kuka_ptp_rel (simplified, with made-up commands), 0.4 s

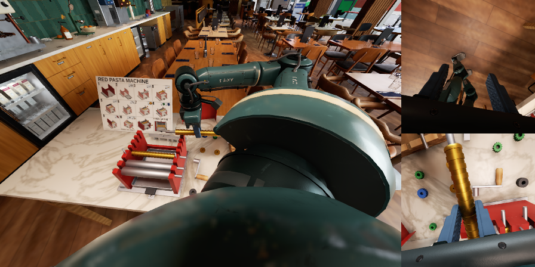R joints 76 86 -79 130 -90 98 12, 293 -362 197, -13 -8 -99, -53 85 0, 23. L joints 103 105 -89 130 -83 103 -99, 262 422 262, 0 -1 -100, 82 -58 0, 61. Torso joints 490. Base. Head -55 46. Camera 76 -66 569, 40 -57 -72, -82 -57 0

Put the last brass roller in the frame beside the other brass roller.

R: PTP_REL {A1 3.84, A2 -20.82, A3 -2.60, A4 -11.92, A5 0.14, A6 2.33, A7 10.26}
R: GRIP(0.0)
